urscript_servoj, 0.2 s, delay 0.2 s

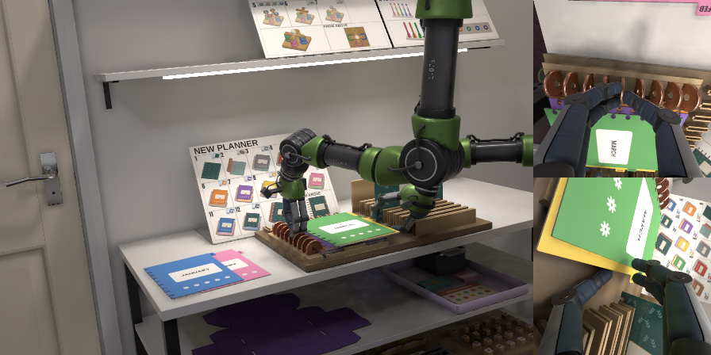R joints -48 -5 95 -4 -73 14, 435 119 838, 69 47 -55, 45 31 84, 26, tips 0 -22 145, 12 21 147, -12 21 146. L joints 22 -2 100 16 -63 153, 487 354 846, -3 0 -100, 100 -4 -3, 0, tips 0 8 144, 12 -8 145, -12 -8 146. Torso joints 697. Base. Camera -795 1016 1295, 89 -41 -21, -43 -90 -8
servoj([-0.8355, -0.0951, 1.6515, -0.0710, -1.2678, 0.2502]) # right
rq_move(202) # right
set_thumb([0.000, -0.022, 0.145]) # right
set_index([0.012, 0.021, 0.147]) # right
set_middle([-0.012, 0.021, 0.146]) # right
servoj([0.3754, -0.0384, 1.7488, 0.2854, -1.1045, 2.6743]) # left
rq_move(255) # left
set_thumb([0.000, 0.008, 0.144]) # left
set_index([0.012, -0.008, 0.145]) # left
set_middle([-0.012, -0.008, 0.146]) # left
set_torso([0.697])
set_base([0.000, 0.000, 0.0000])

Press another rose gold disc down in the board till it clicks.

servoj([-0.8312, -0.0975, 1.6515, -0.0680, -1.2614, 0.2391]) # right
rq_move(201) # right
set_thumb([0.000, -0.023, 0.146]) # right
servoj([0.3732, -0.0355, 1.7561, 0.2835, -1.1115, 2.6792]) # left
rq_move(251) # left
set_thumb([0.000, 0.010, 0.144]) # left
set_index([0.012, -0.010, 0.146]) # left
set_middle([-0.012, -0.010, 0.146]) # left
